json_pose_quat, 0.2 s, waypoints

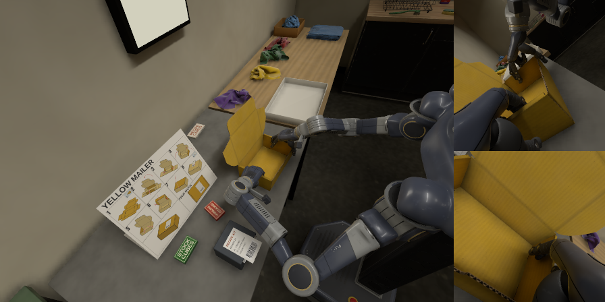R 511 -66 53, 3 -8 -100, 100 2 3, 96, tips 15 -9 123, 24 105 124, 6 107 125, -10 40 66, -21 39 60. L 520 165 47, 9 -34 -93, -10 93 -35, 24, tips 15 -29 124, 24 -68 126, 6 -69 127, -9 -37 63, -21 -40 56. Base. Camera 250 651 834, 46 -52 -72, -80 -59 -8
{"right": {"position": [0.511, -0.066, 0.053], "rotation": [0.037, 0.698, 0.715, -0.017], "gripper": 0.096, "thumb": [0.015, -0.009, 0.123], "index": [0.024, 0.105, 0.124], "middle": [0.006, 0.107, 0.125], "ring": [-0.010, 0.040, 0.066], "little": [-0.021, 0.039, 0.060]}, "left": {"position": [0.520, 0.165, 0.047], "rotation": [0.035, -0.058, 0.982, -0.177], "gripper": 0.024, "thumb": [0.015, -0.029, 0.124], "index": [0.024, -0.068, 0.126], "middle": [0.006, -0.069, 0.127], "ring": [-0.009, -0.037, 0.063], "little": [-0.021, -0.040, 0.056]}, "base": [0.000, 0.000, 0.000]}

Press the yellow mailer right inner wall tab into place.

{"right": {"position": [0.515, -0.066, 0.050], "thumb": [0.015, -0.007, 0.124], "index": [0.024, 0.106, 0.124], "middle": [0.006, 0.106, 0.125], "ring": [-0.010, 0.039, 0.065]}, "left": {"position": [0.524, 0.165, 0.044], "rotation": [0.034, -0.058, 0.982, -0.177], "gripper": 0.021, "thumb": [0.015, -0.029, 0.125], "index": [0.024, -0.064, 0.125], "middle": [0.006, -0.064, 0.125], "ring": [-0.010, -0.040, 0.071], "little": [-0.021, -0.040, 0.058]}}
